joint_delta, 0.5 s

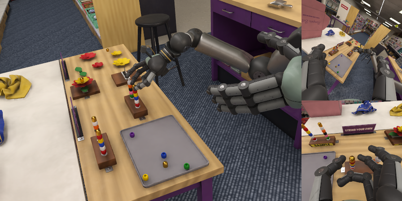R joints 39 20 15 77 -67 -45 124, 778 -333 136, 78 30 -54, 38 -93 3, 29, tips 0 -24 145, 23 49 147, 0 22 147, -23 -22 98. L joints 31 61 18 144 -62 1 -136, 475 172 433, 70 -70 -15, -60 -69 41, 126, tips 0 76 145, 23 -74 147, 0 -74 147, -23 -74 147. Torso joints 712. Base. Camera 571 630 668, 14 -84 -53, -99 -8 -12

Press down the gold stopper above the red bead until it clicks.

R420468567524603675378499t500499500i500500500m500500500r500500500 L500500499500500500500500 B500500500
